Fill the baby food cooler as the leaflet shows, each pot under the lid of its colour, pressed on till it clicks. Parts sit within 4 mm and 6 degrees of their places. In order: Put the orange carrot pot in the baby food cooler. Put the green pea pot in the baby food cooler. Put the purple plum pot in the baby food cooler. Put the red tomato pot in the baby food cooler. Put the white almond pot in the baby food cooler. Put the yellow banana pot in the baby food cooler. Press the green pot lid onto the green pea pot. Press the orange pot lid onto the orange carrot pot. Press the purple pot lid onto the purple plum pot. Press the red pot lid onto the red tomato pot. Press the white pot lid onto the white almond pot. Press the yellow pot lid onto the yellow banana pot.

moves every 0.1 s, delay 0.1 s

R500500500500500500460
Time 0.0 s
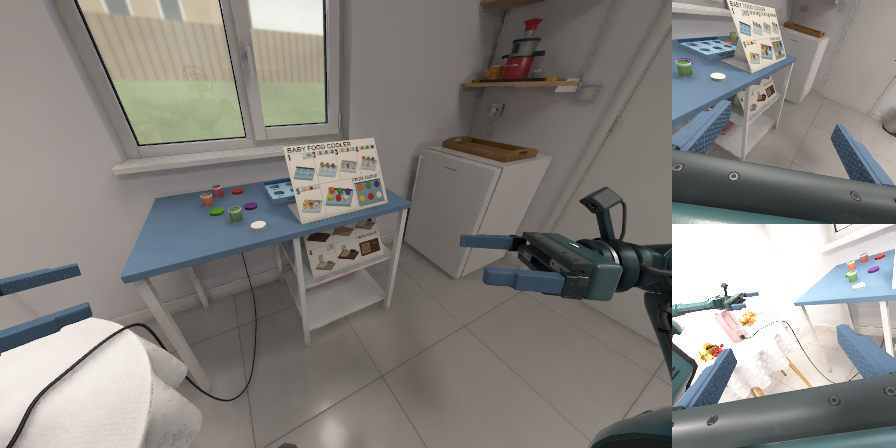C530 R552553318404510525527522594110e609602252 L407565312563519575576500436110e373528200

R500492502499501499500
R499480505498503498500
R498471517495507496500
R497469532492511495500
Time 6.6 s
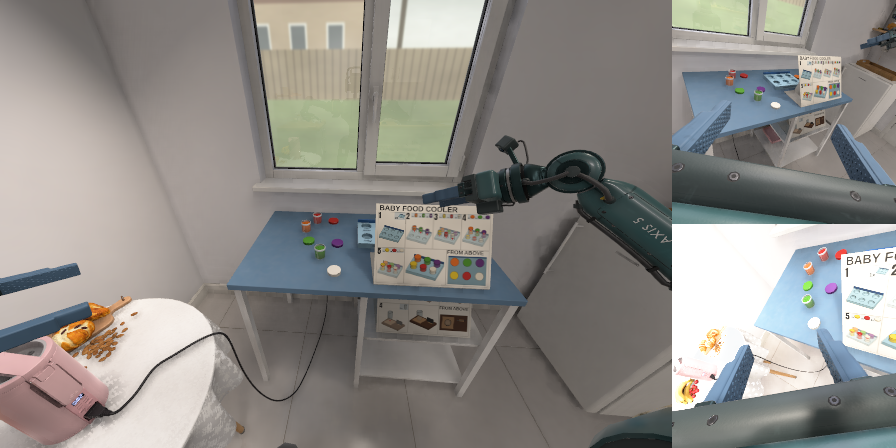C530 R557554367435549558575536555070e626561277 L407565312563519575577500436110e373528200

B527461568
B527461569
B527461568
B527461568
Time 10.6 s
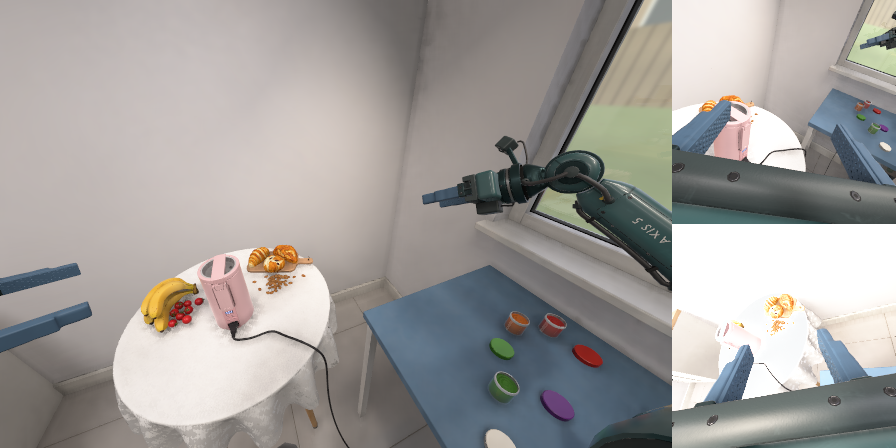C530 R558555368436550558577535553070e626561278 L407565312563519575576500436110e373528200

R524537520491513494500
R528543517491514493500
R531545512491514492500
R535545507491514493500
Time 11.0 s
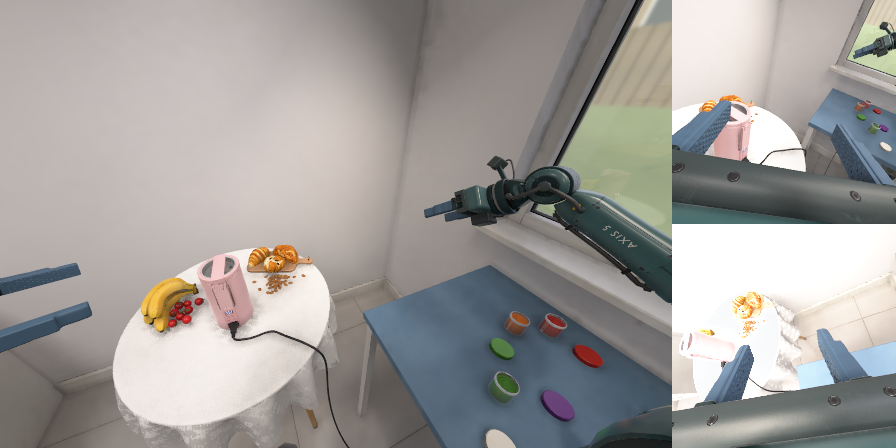C530 R567571376451562561587534535070e624563279 L407565312563519575576500436110e373528200

R537544502491513493500
R537543497491512493500
R538542493492512494500
R539540489492512494500
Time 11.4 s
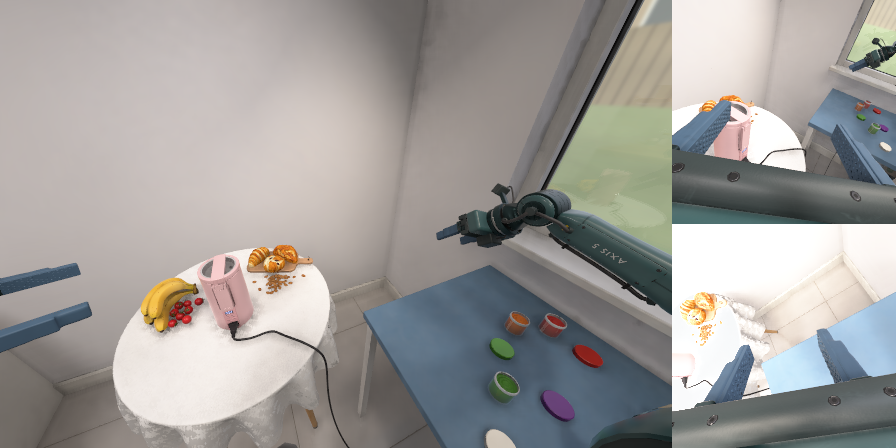C530 R582590377470575559595528513070e626562276 L407565312563519575576500436110e373528200

R539538486492511494500
R540537484493510494500
R540536483493510495500
R540534481493510495500
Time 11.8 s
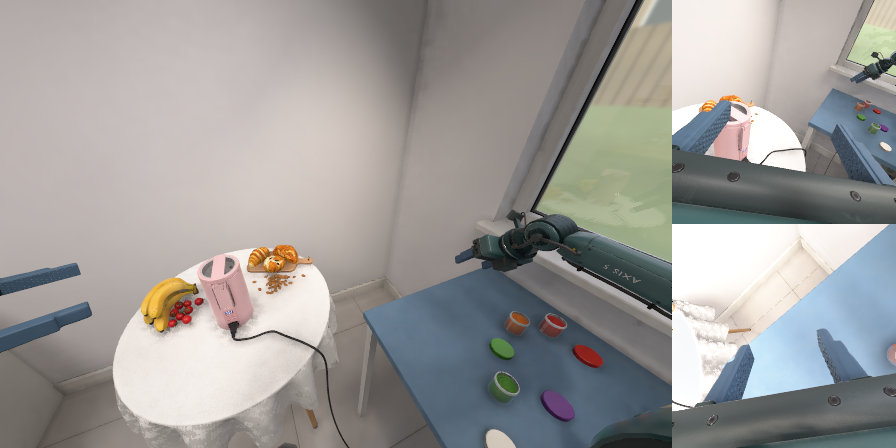C530 R599606372486583554598520495070e629558270 L407565312563519575576500436110e373528200

R540533479493510495500
R541532478493509495500
R542530478493509495500
R543528478494510495500
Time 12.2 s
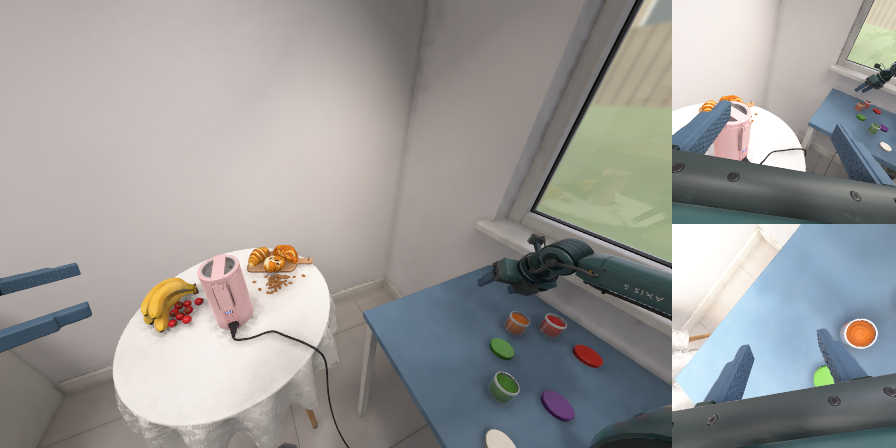C530 R616620363499588547597512479070e631554266 L407565312563519575576500436110e373528200

R543526480494509495500
R538520487494508495500
R529514493495507496500
R515507498497504498500
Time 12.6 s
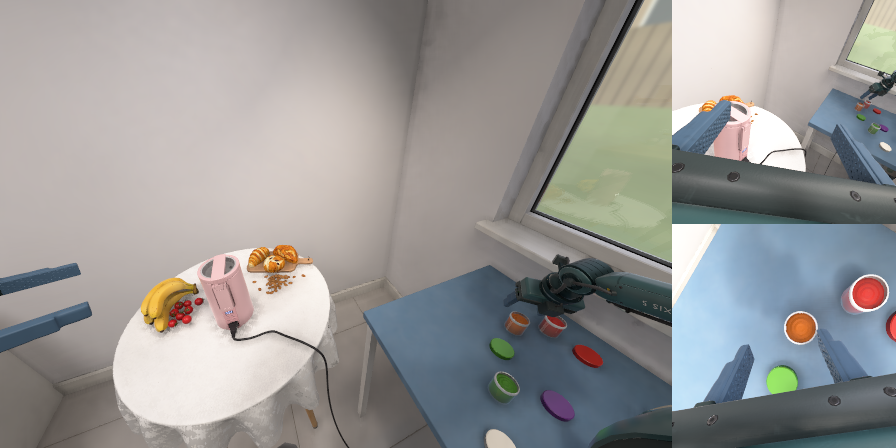C530 R634631355511592538594503466070e632552265 L407565312563519575576500436110e373528200

R505502500
hold
hold
R500506503
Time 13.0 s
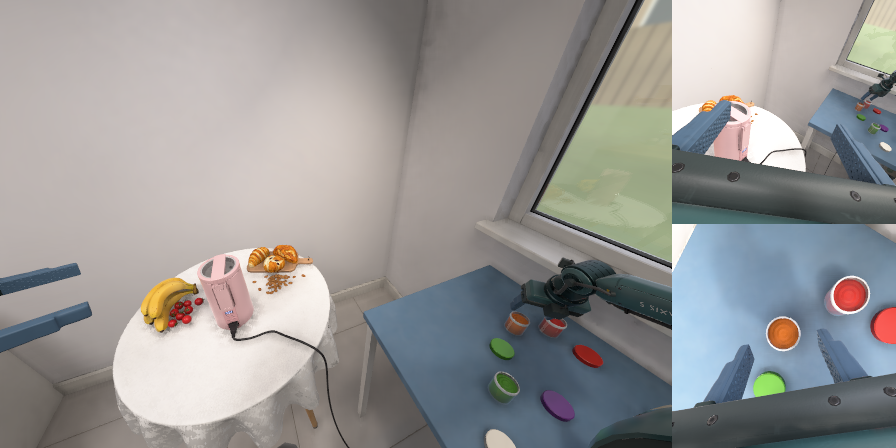C530 R638633355514593535593500463070e632555266 L407565312563519575576500436110e373528200

R501514506
R501522509
R502526509500500499500
R501525506
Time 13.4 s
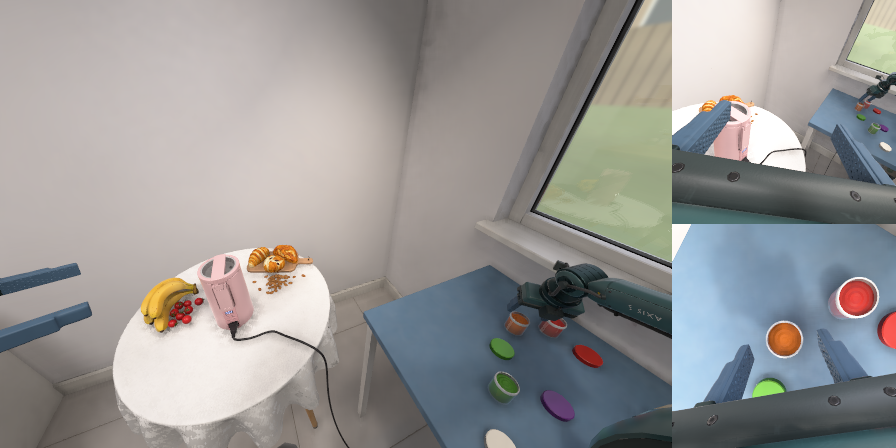C530 R639638357514593535593500463070e630561267 L407565312563519575576500436110e373528200

R500520502500500500460
R500511501501500500460
R500505500501500500460
R501502500500501500460
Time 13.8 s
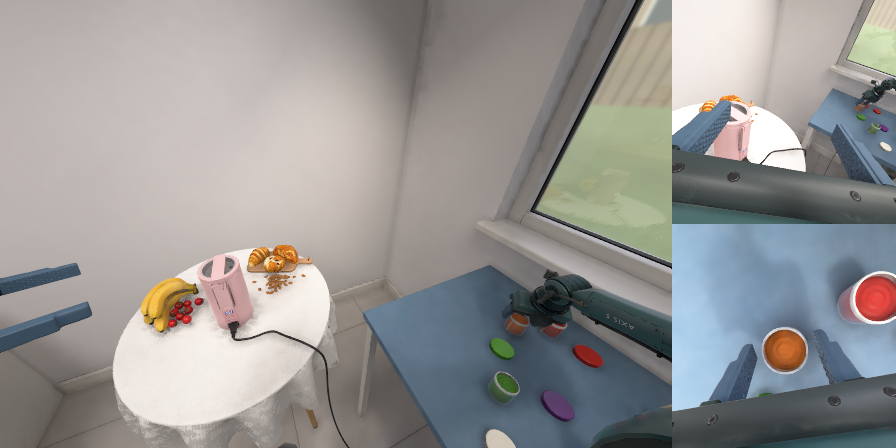C530 R639647359514593535593500463059e627568270 L407565312563519575576500436110e373528200

R500501500500501500460
R500500500500500500490
R500500500500499500490
R500500500500500500490
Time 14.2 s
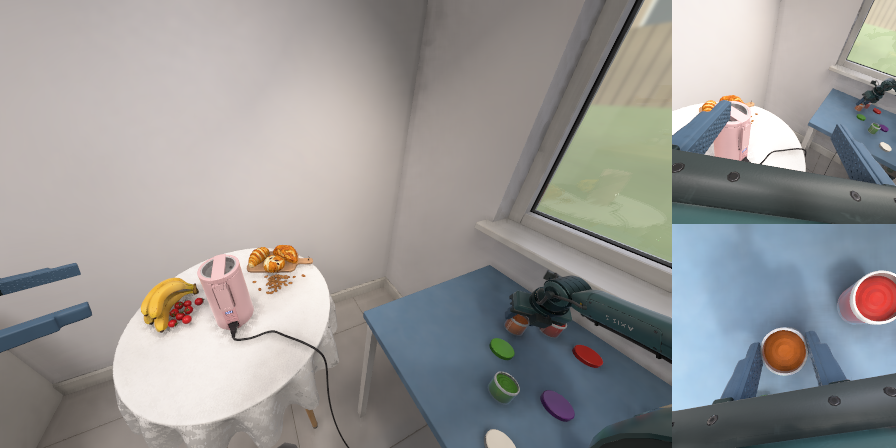C530 R639647359514592536593500462047e627568270 L407565312563519575576500436110e373528200

hold
hold
R500491500
R501480498499501500500
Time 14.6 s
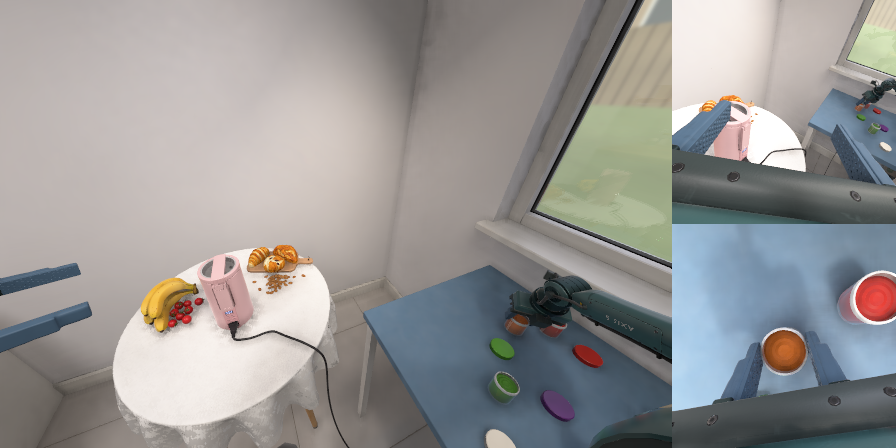C530 R639647359514592535593500462047e627568270 L407565312563519575576500436110e373528200

R504467491500506500500
R507460481500511500500
R512462468499514500500
R515469460499516500500
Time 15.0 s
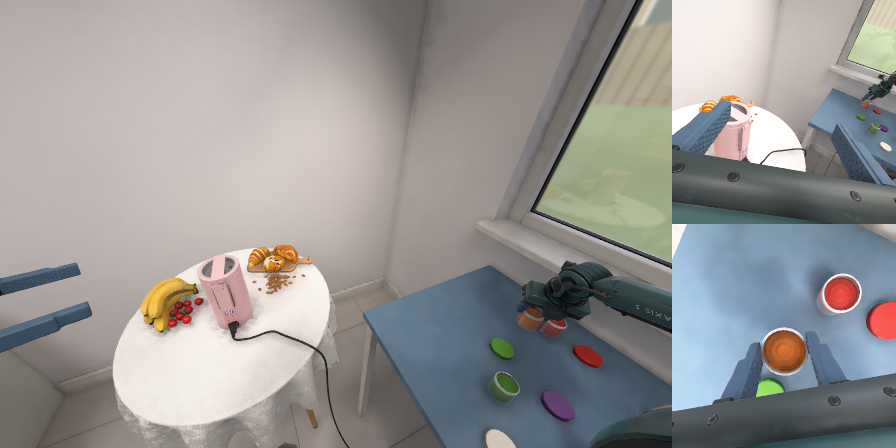C530 R641632353518592534588500452047e631556266 L407565312563519575576500436110e373528200

R516476454499517500500
R517481451499516500500
R518486449500516500500
R519489448500516500500e490458485
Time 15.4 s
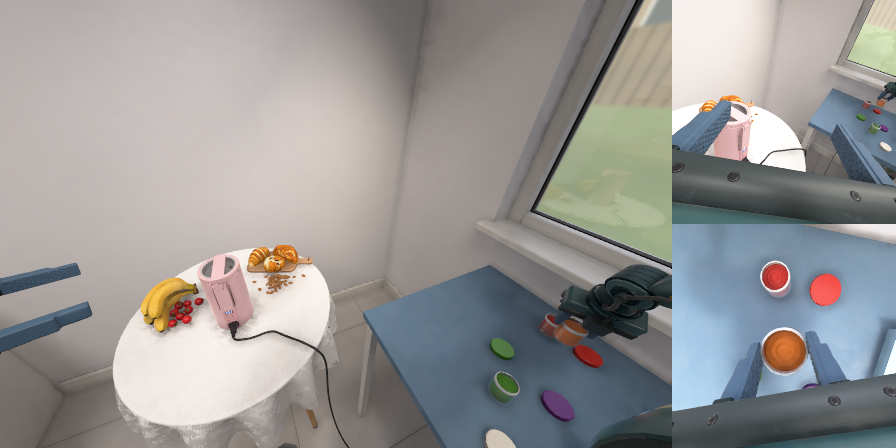C530 R648623334526592529575500433047e632528261 L407565312563519575577500436110e373528200

R519492448499516500500e491467485
R519495448499516500500
R519500448499515500500
R518504449500515500500
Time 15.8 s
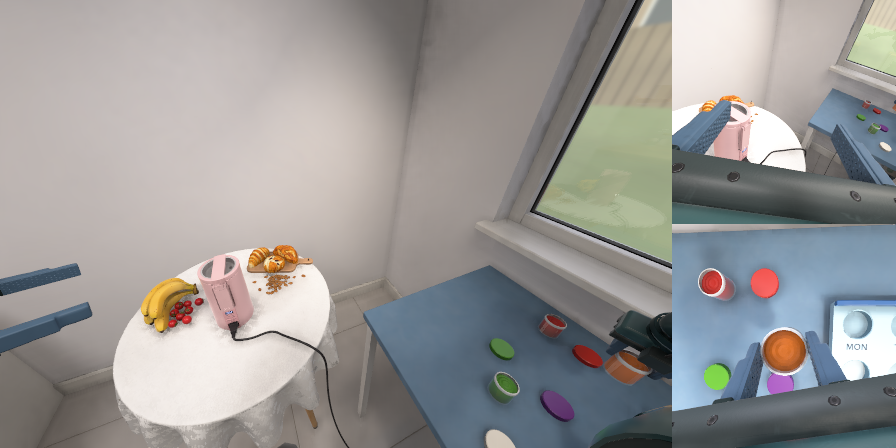C530 R656620312532592522557500418047e627512255 L407565312563519575576500436110e373528200

R518508450500515500500
R516512452499513500500
R513515462499511500500
R509515474500508500500
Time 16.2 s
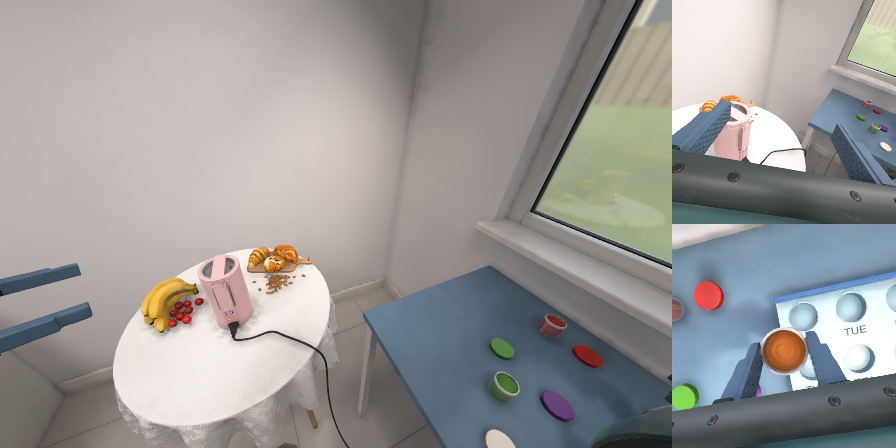C530 R663624291535592515540500408047e626508250 L407565312563519575576500436110e373528200

R505510487
hold
hold
hold
